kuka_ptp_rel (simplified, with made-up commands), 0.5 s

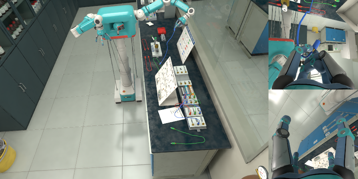R joints 86 40 -46 103 99 -115 -8, 401 -120 1290, 0 0 -100, 0 100 0, 126, tips 0 -73 123, 72 0 123, 0 72 123, -72 0 123. L joints 55 121 -97 67 -7 102 8, 203 637 1246, 24 -76 -60, 54 62 -57, 0, tips 0 -17 96, 10 0 123, 0 16 68, -6 0 123. Torso joints 615. Base. Camera 1940 223 2226, -67 -4 -74, 3 100 -8

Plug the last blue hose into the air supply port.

R: PTP_REL {A1 -0.02, A2 0.01, A3 -0.01, A4 -0.05, A5 -0.02, A6 0.01, A7 -0.07}
L: PTP_REL {A1 -3.77, A2 0.15, A3 -8.07, A4 -9.97, A5 17.26, A6 1.20, A7 15.05}
